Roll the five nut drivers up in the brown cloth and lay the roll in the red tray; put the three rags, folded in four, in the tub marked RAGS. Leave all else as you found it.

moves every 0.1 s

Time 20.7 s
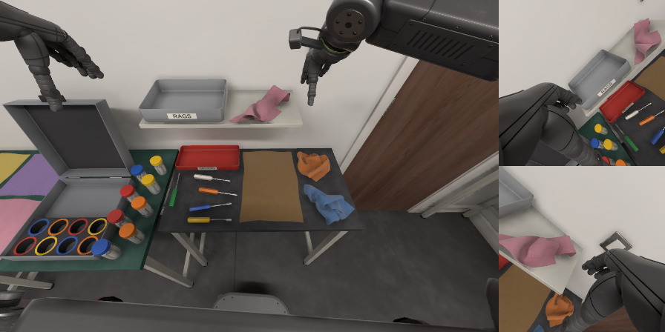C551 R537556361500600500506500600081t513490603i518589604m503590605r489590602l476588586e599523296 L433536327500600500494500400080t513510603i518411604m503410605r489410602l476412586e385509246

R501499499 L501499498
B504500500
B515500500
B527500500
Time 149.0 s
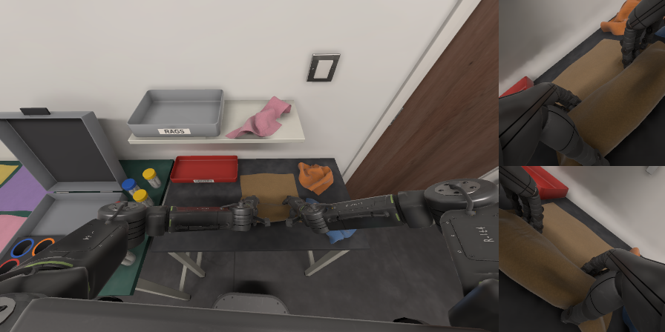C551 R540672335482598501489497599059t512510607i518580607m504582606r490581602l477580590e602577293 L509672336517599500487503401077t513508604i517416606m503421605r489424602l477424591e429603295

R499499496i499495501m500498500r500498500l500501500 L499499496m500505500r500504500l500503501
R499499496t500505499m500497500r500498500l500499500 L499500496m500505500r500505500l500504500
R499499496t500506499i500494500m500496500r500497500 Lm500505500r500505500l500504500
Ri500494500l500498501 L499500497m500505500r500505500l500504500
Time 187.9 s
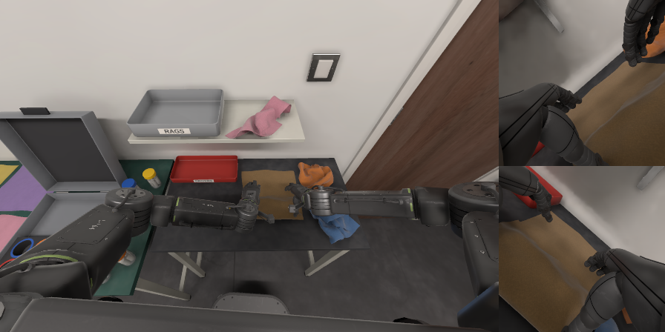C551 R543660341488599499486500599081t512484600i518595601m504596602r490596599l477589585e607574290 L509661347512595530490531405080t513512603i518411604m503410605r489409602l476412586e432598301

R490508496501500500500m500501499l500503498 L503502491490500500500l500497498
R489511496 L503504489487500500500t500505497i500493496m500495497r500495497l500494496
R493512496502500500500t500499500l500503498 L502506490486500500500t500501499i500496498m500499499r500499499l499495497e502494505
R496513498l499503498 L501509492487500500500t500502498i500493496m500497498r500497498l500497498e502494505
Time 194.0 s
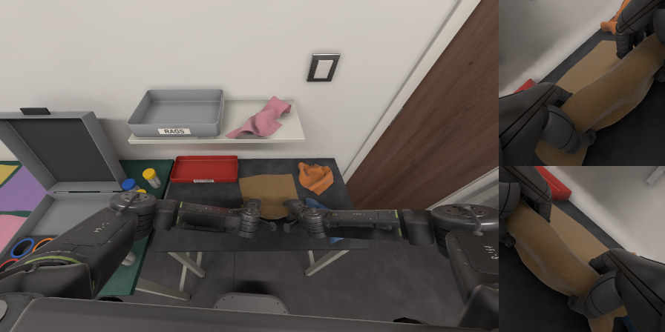C551 R540672334487599506486493599020t514527603i518560605m504558605r490555603l477555592e605585285 L511672335511599506490507401018t514473603i518442605m503444604r489444603l477443592e434600300

hold
hold
hold
Ll500502500
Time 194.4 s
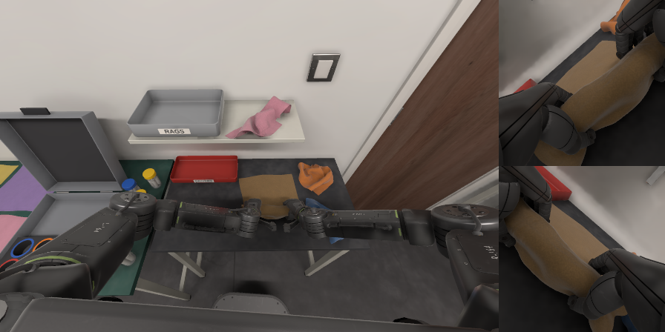C551 R540672334487599506486493599020t514527603i518560605m503558605r490555603l477555592e605585285 L511672335511599506490507401017t514473603i517442605m503444604r490445603l477443592e434600300

hold
L499499499
hold
hold
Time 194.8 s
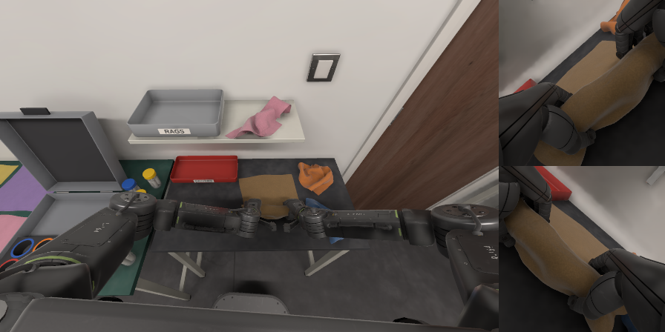C551 R540672334487599506486493599020t514527603i518560605m503558605r490555603l477555592e605585285 L511672335511599506490507401017t514473603i517442605m503444604r490445603l477443592e434600300

Ll500502500
hold
hold
hold
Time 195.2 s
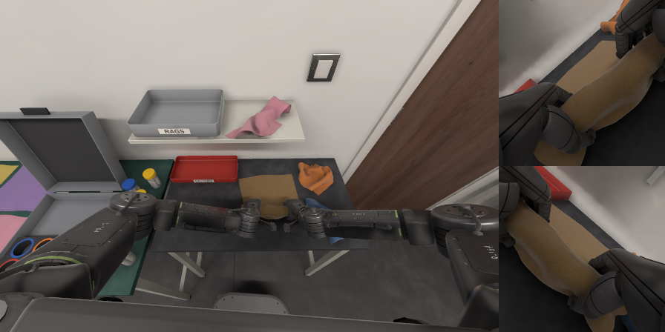C551 R540672334487599506486493599020t514527603i518560605m503558605r490555603l477555592e605585285 L511672335511599506490507401017t514473603i517442605m503444604r490445603l476444592e434600300

hold
hold
hold
hold
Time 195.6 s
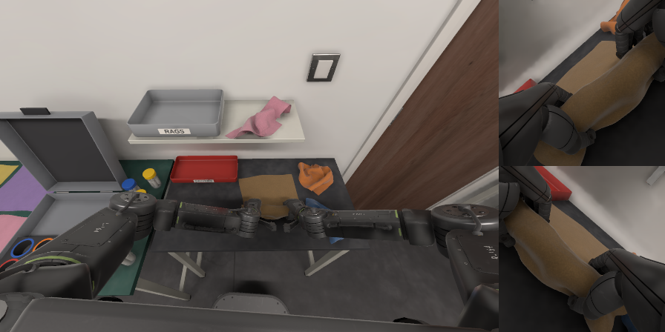C551 R540672334487599506486493599020t514527603i518560605m503558605r490555603l477555592e605585285 L511672335511599506490507401017t514473603i517442605m503444604r490445603l476444592e434600300

hold
hold
hold
Li500510498
